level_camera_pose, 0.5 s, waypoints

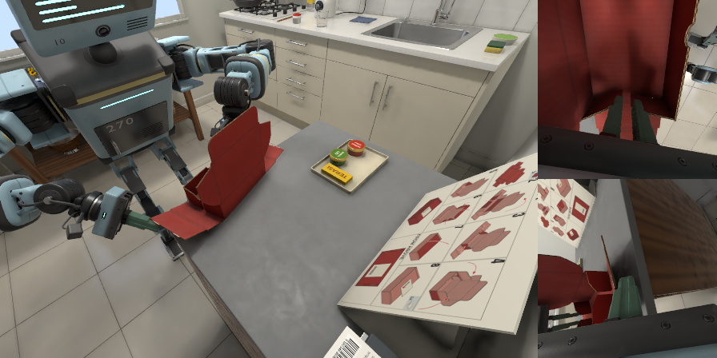R -311 485 346, 86 51 -7, -48 74 -47, 0. L -107 469 589, 0 100 0, -71 0 71, 15. Base. Camera 532, -4 70 72, 100 5 0
R422621336586551493452574453000 L473617397500600500429500571015 B500500500

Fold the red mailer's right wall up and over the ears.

R423622335586550494454574452000 L473620398500600501430499571016 B500500499
